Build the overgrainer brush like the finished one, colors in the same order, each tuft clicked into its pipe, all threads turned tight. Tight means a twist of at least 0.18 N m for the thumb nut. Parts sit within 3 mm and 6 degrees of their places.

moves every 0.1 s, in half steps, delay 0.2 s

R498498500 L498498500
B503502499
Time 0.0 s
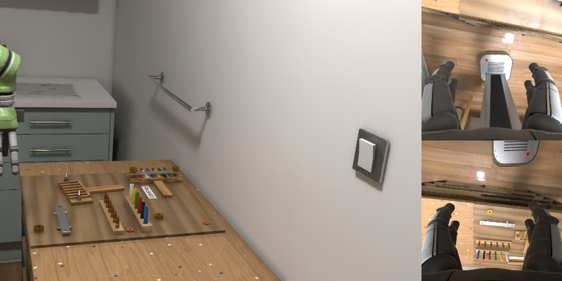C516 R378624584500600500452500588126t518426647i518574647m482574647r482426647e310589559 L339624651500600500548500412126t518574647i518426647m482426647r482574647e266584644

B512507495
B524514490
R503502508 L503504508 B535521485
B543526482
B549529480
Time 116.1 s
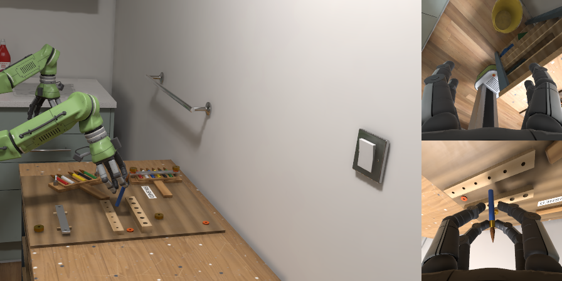C516 R444650631539592506484501599019t518482646i518518647m482511646r482490645e353624605 L353646776500600500590500456126t518574647i518426647m482426647r482574647e311604714

R428504577480408537500
R429504581474408533500
R429506583469410528500
R429506585466410522500
R430506589461408515500
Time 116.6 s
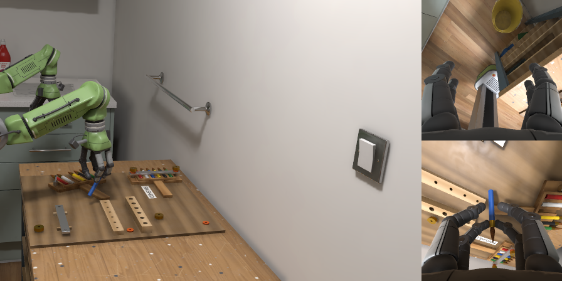C516 R423653653501600501414501551019t518482646i518518647m482511646r482490645e359611614 L353646776500600500590500456126t518574647i518426647m482426647r482574647e311604714

R430506589460410507500
R430506589462412500500
R431508584465418494500
R436508574471426489500
R445508563477436489500
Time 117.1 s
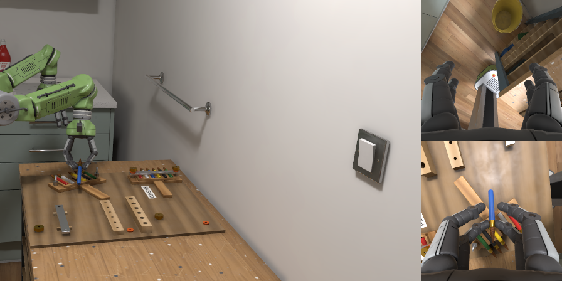C516 R405654677511593466405500469019t518482646i518518647m482511646r482490645e355599634 L353646776500600500590500456126t518574647i518426647m482426647r482574647e311604714

R459514547481446488500
R471518531484456488500
R484512516493474493500
hold
hold
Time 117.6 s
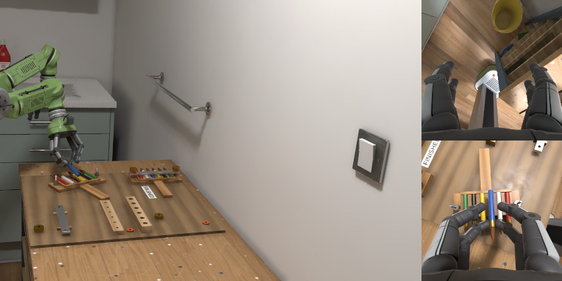C516 R395658689538584461429499430019t518482646i518518647m482511646r482490645e345601641 L353646776500600500590500456126t518574647i518426647m482426647r482574647e311604714

hold
hold
R502508496500504500500
R502518496
R502520498500502500500
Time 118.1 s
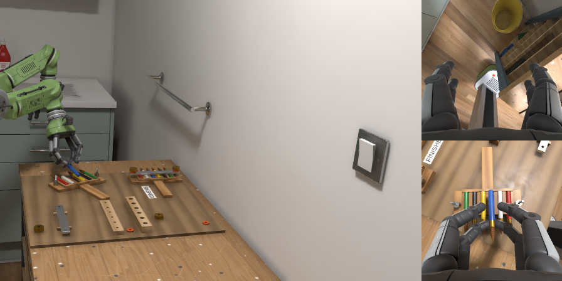C516 R396659689537584461428500431019t518482646i518518647m482511646r482490645e346601641 L353646776500600500590500456126t518574647i518426647m482426647r482574647e311604714

R500516498
R498512496
R498508496
R500504496
R504502496
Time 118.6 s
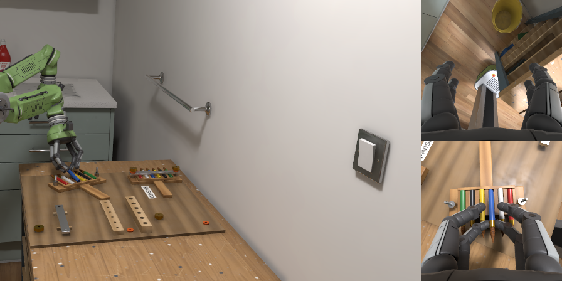C516 R396663689537584460427499431019t518482646i518518647m482511646r482490645e346603642 L353646776500600500590500456126t518574647i518426647m482426647r482574647e311604714

R503500494
R503498494
R501498494
hold
hold
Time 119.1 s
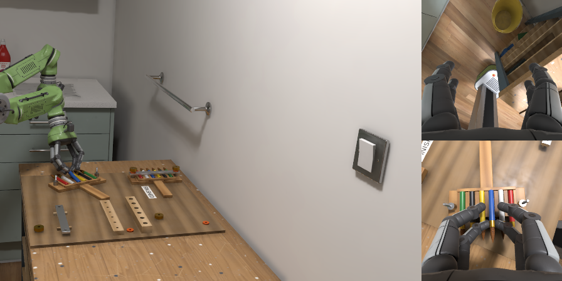C516 R397663688537584461427499431019t518482646i518518647m482511646r482490645e346604641 L353646776500600500590500456126t518574647i518426647m482426647r482574647e311604714

hold
Rm500508500r500490500
Rm500512499r500489498
hold
Rm500507500r500494500
Rm500498501r500500502
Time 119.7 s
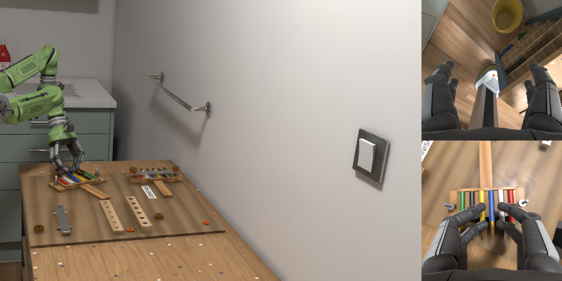C516 R397663688537584460427499431019t518482646i518518647m482520645r482482644e346604641 L353646776500600500590500456126t518574647i518426647m482426647r482574647e311604714

Rm500495502r500503503
Rr500504502
hold
Rm500498500
hold
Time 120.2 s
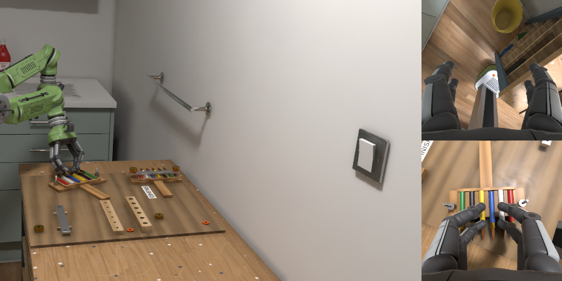C516 R397663688537584460427499431020t518482647i518518647m482517647r482483646e346604641 L353646776500600500590500456126t518574647i518426647m482426647r482574647e311604714

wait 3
Re502514504
R502490486502504504500t500481497i500521495m500522496r500478496e503514490
R507464457511510509500t500482491i500516486m500518486r500483487e503508459
R512452426516514512500t500489486i500511485m500512485r500488485
R517468401516514512500t500502487i500499488m500500488r500500488
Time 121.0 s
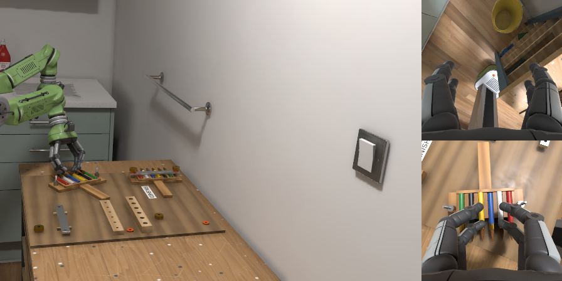C516 R397660685533587463425500434045t518469643i518529642m482529642r482471642e346606636 L353646776500600500590500456126t518574647i518426647m482426647r482574647e311604714

R519490389516514512500t500505492i500494495m500494495r500506495
R521498387514514513500t500504497i500497498m500498498r500502498
R521500387514514513500t500502499i500496500m500496500r500504500
R519500387513514511500t500500502i500497499m500497499r500503499e480520432
R519500387513514511500t500505499i500485494m500485494r500516494e479524442 Le502502502
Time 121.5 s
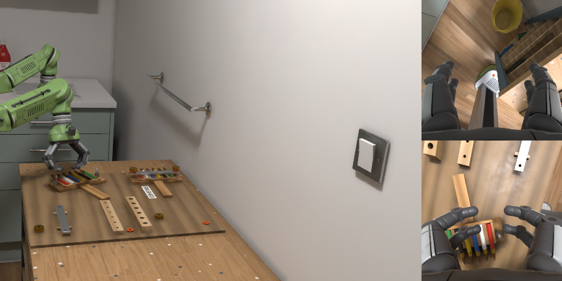C516 R402656656518595474417500444039t518472631i518527630m482527630r482473630e343608613 L353646776500600500590500456126t518574647i518426647m482426647r482574647e311604714

R519500385515514510500t500503499i500497499m500497499r500503499
R519500387515514508500t500502499i500503502m500503502r500497502
R519502389515514508500r500493503
R520504393515514508500i500504502
R517510405513514507500
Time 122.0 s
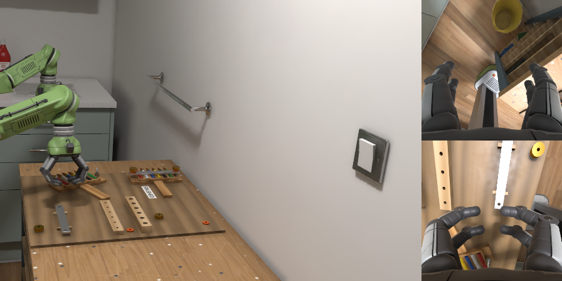C516 R408656626507599488411500455032t518475631i518524630m482524630r482477630e337612600 L353646776500600500590500456126t518574647i518426647m482426647r482574647e311604714

R500500498500500500500
hold
R494496519
hold
hold
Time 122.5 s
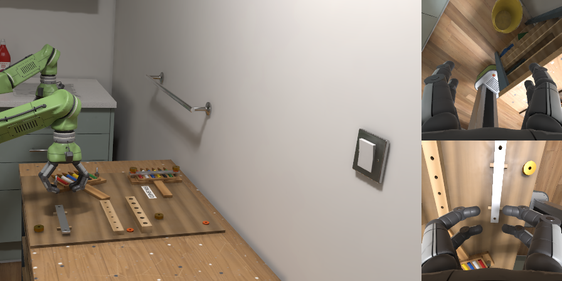C516 R409657621505599491410500457033t518475631i518525631m482525631r482475630e336612599 L353646776500600500590500456126t518574647i518426647m482426647r482574647e311604714

hold
hold
Re504512502 Le500498500
hold
R502510480504504502500
